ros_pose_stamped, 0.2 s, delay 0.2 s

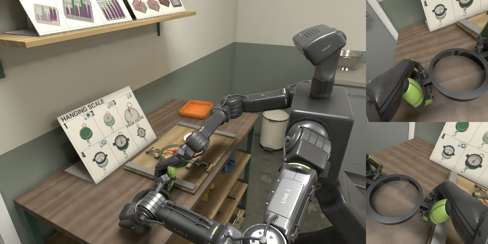R 497 233 843, -1 34 -94, 100 1 0, 12, tips 15 28 124, 15 66 126, 7 44 67, -10 41 60, -22 41 54. L 495 402 827, 1 -33 -94, -100 0 0, 11, tips 19 -29 106, 20 -64 107, 6 -45 64, -10 -42 57, -22 -41 52. Base. Camera 89 935 1521, 37 -81 -45, -91 -40 -2
right_pose: {position: {x: 0.4975, y: 0.2332, z: 0.8432}, orientation: {x: -0.695, y: -0.698, z: -0.120, w: 0.123}}
right_gripper: {position: 0.0118}
right_thumb: {thumb_x: 0.0153, thumb_y: 0.0281, thumb_z: 0.1240}
right_index: {index_x: 0.0152, index_y: 0.0661, index_z: 0.1256}
right_middle: {middle_x: 0.0066, middle_y: 0.0438, middle_z: 0.0669}
right_ring: {ring_x: -0.0096, ring_y: 0.0413, ring_z: 0.0600}
right_little: {little_x: -0.0221, little_y: 0.0406, little_z: 0.0535}
left_pose: {position: {x: 0.4952, y: 0.4017, z: 0.8267}, orientation: {x: 0.698, y: -0.696, z: 0.121, w: 0.118}}
left_gripper: {position: 0.0109}
left_thumb: {thumb_x: 0.0188, thumb_y: -0.0286, thumb_z: 0.1058}
left_index: {index_x: 0.0198, index_y: -0.0642, index_z: 0.1071}
left_middle: {middle_x: 0.0062, middle_y: -0.0448, middle_z: 0.0639}
left_ring: {ring_x: -0.0102, ring_y: -0.0421, ring_z: 0.0570}
left_little: {little_x: -0.0223, little_y: -0.0411, little_z: 0.0517}
base: {forward: 0.0000, left: 0.0000, turn_left: 0.000}

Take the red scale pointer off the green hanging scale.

right_pose: {position: {x: 0.4983, y: 0.2325, z: 0.8685}, orientation: {x: -0.695, y: -0.698, z: -0.120, w: 0.123}}
right_gripper: {position: 0.0274}
right_thumb: {thumb_x: 0.0154, thumb_y: 0.0171, thumb_z: 0.1250}
right_index: {index_x: 0.0152, index_y: 0.0761, index_z: 0.1256}
right_middle: {middle_x: 0.0066, middle_y: 0.0434, middle_z: 0.0729}
right_ring: {ring_x: -0.0096, ring_y: 0.0393, ring_z: 0.0640}
right_little: {little_x: -0.0214, little_y: 0.0397, little_z: 0.0593}
left_pose: {position: {x: 0.4961, y: 0.3990, z: 0.8506}, orientation: {x: 0.695, y: -0.700, z: 0.119, w: 0.115}}
left_gripper: {position: 0.0137}
left_thumb: {thumb_x: 0.0178, thumb_y: -0.0266, thumb_z: 0.1068}
left_index: {index_x: 0.0178, index_y: -0.0672, index_z: 0.1081}
left_middle: {middle_x: 0.0062, middle_y: -0.0436, middle_z: 0.0733}
left_ring: {ring_x: -0.0101, ring_y: -0.0409, ring_z: 0.0642}
left_little: {little_x: -0.0213, little_y: -0.0401, little_z: 0.0557}
base: {forward: 0.0000, left: -0.0001, turn_left: 0.000}
